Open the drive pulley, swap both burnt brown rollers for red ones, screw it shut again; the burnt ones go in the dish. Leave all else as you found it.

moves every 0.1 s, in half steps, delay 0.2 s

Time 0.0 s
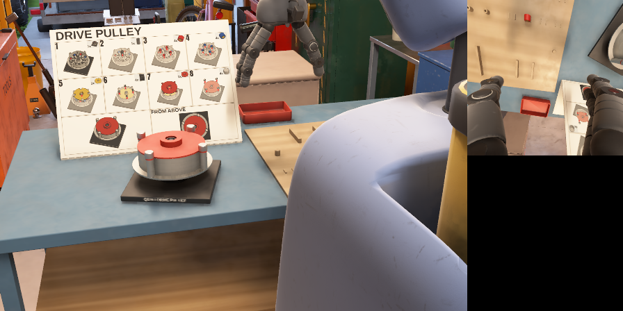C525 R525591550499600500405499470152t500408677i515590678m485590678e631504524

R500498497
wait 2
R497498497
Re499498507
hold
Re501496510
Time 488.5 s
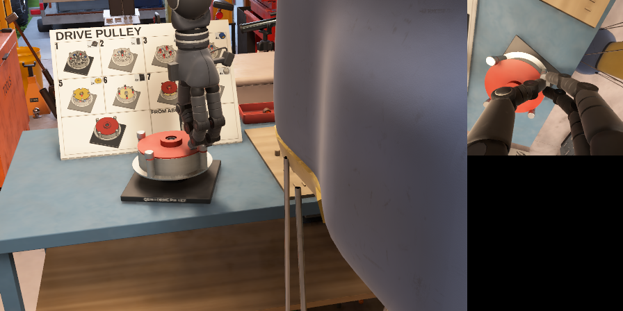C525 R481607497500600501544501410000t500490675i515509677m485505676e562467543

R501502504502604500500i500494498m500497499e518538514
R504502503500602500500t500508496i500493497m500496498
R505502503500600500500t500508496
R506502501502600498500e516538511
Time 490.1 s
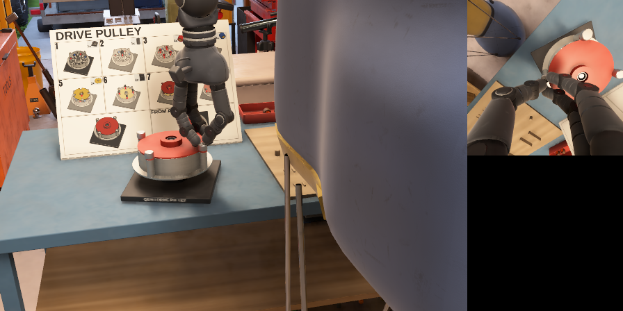C525 R484607501500600500419500558000t500492674i515511677m485504675e573492550

R500498498500492500500t500503499i500495498m500501500e491466494
R498498498500472500500t500497502i500499500m500506502e484450491
R496498499500450498500t500494503i500501501m500508503
R494498499500426498500t500494502i500501501
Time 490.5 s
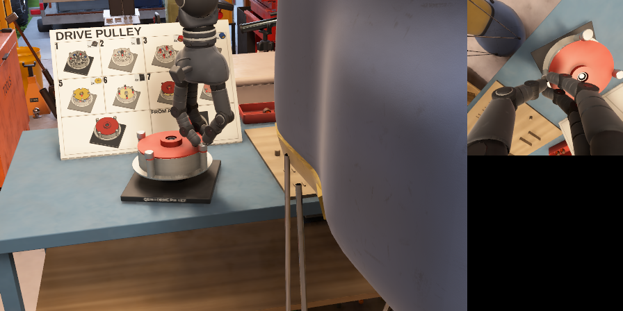C525 R484607501500600500418500558000t500492674i515511677m485504675e573489550

R493500496500410500500t500496501m500504501e489470494
R493498496498404500500i500501500e486464491
R491496496498402500500
R493498494500400500500
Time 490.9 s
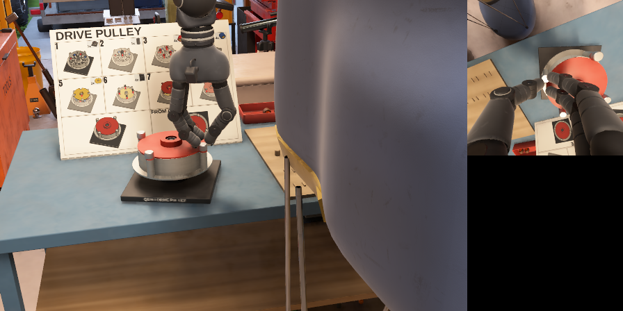C525 R483607501500600501402500520003t500487676i515512678m485512678e570481548

R493498494500400500500e482468488
R493498493500400500500e484464489
R494498491498404500500e487480491
R498498491498410500500e496494497
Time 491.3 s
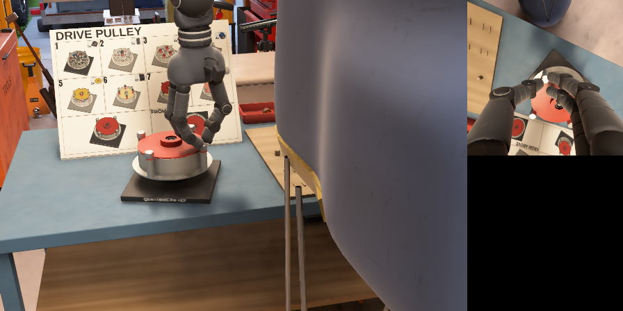C525 R482607500500600501414500449005t500486677i515513678m485513678e566474546

R498498491500410500500
R498498491500406500500
R498498489500400500500
R500498490500398500500e483464484
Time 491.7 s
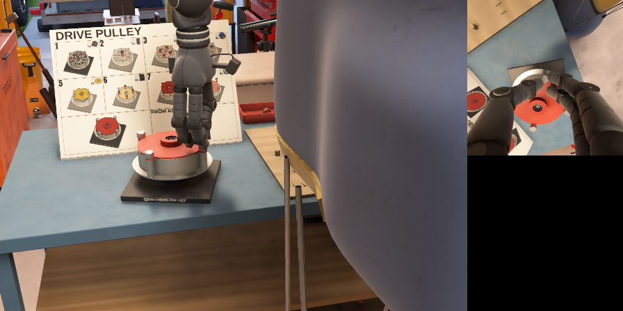C525 R481607499500600500474500403005t500486677i515513678m485513678e563469545

R502498490498398498500e485462485
R504498493498398498500e487464485
R504498493498398500500e489466485
R505496495500398500500e487462483
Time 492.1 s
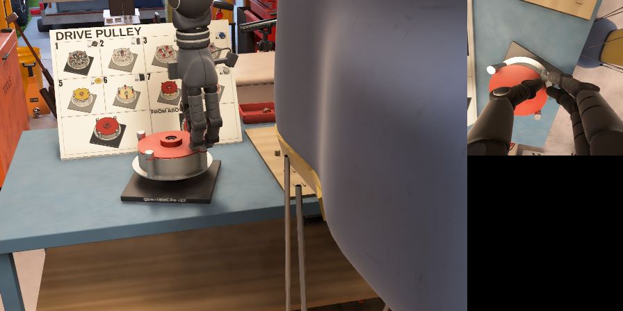C525 R482607497500600501547500412005t500485677i515513678m485513678e560461541

R507498495500398500500
R507498497498398500500e491466484
R507498497498398500500
R506498499500398500500
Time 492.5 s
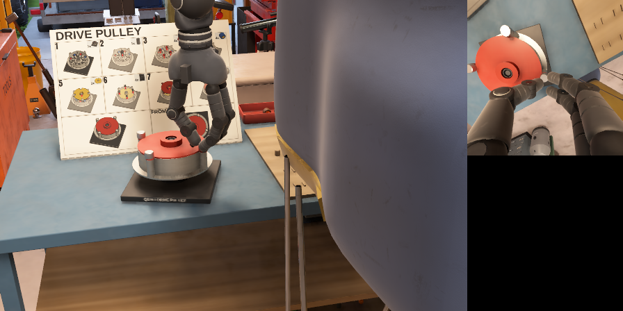C525 R483607497500600501595500467005t500485677i515513678m485513678e556454537

R506498501500398500500e486464479
R504498501498398500500
R504498501498398498500
R504498503498400500500e483466474
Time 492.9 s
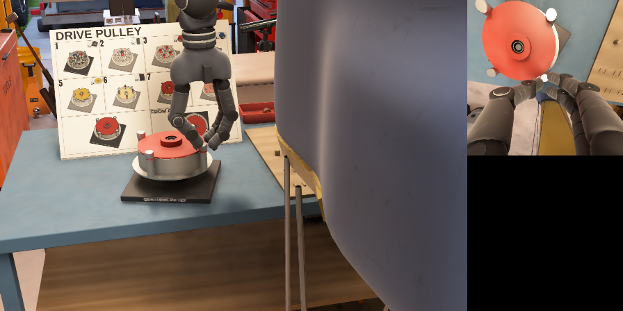C525 R484607497500600501591500541005t500485677i515513678m485513678e553445533

R503496505500400500500
R501498506500398500500
R499498506498398500500
R499500506498398498500e476474469
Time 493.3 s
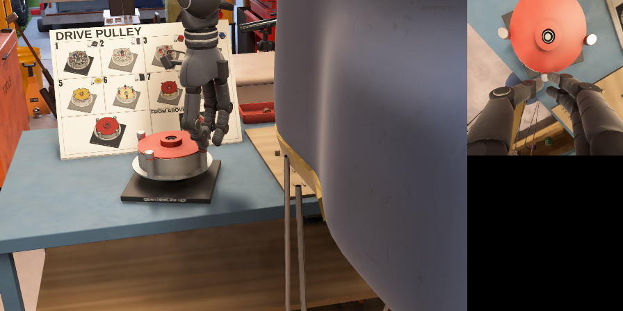C525 R485607498500600501539499592005t500486677i515513678m485513678e549437526

R497500505500398500500
R498500502500420500500
R498498500500460500500i500499500
hold
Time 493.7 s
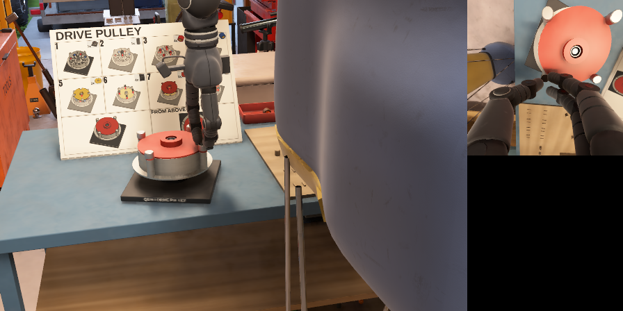C525 R485607499500600501465500594005t500486677i515514678m485513678e544431520

hold
hold
R500500498500502500500t500505500m500495500
R501500496500506500500e511518518
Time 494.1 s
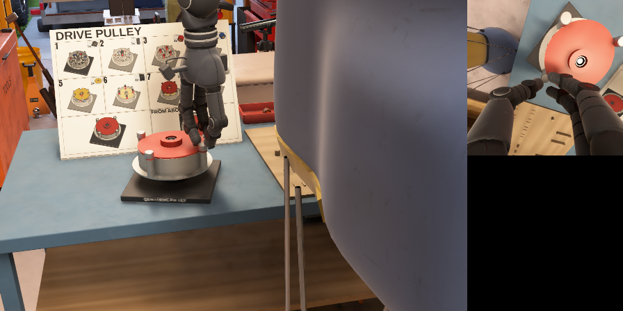C525 R485607500500600501449499586005t500485677i515513678m485513678e543430518

R501500496500518500500t500500499m500495500e516522524
R501500496500536500500t500504497i500495498m500498498
R501500494500562500500t500504498
R502500492500586500500t500505499m500499499
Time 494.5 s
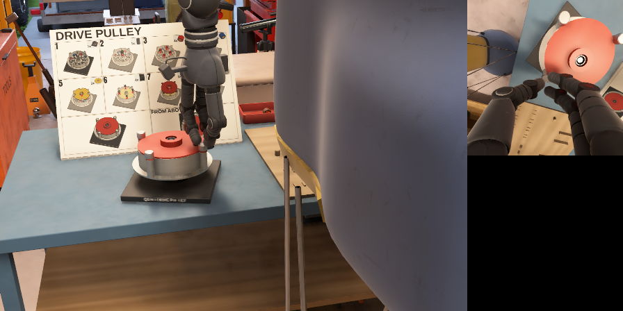C525 R485607499500600500454500589001t500488677i515514678m485508678e545432521

R502500490502598500500
R500500490502600500500e517536528
R498502489500600500500t500502499e517536528
R496502491500600498500t500503499i500496499m500499499
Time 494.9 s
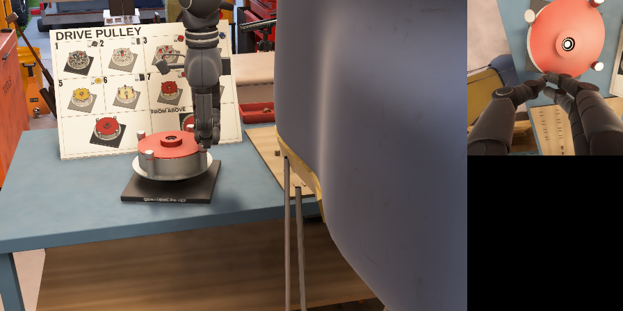C525 R485607498500600500509500600000t500491675i515511677m485507677e550438527

R496502491500600498500m500498499
R496502491502600500500t500504498i500495499
R495502493502600500500t500505498m500497499e514540523
R493502493502600500500i500494498
